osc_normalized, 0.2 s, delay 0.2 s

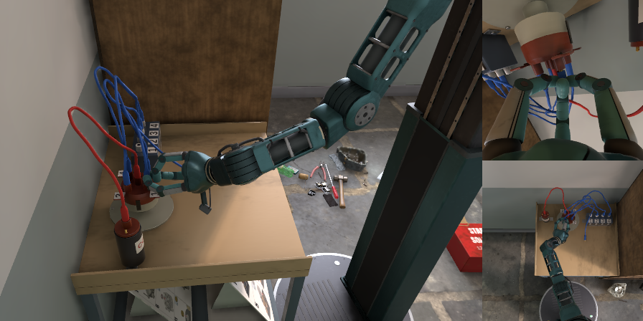R 636 -61 130, 88 -42 -21, 43 55 71, 9, tips 0 -12 149, 12 7 148, 12 -7 130. Base. Camera 659 632 705, -26 -74 -62, -96 29 5

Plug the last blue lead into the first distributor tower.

[0.001, 0.005, -0.005, 0.000, 0.000, 0.000, 1.00, 0.000, 0.000, 0.000, 0.000, 0.000, 0.000, 0.000, 0.000, 0.000, 0.000, 0.000, 0.000]
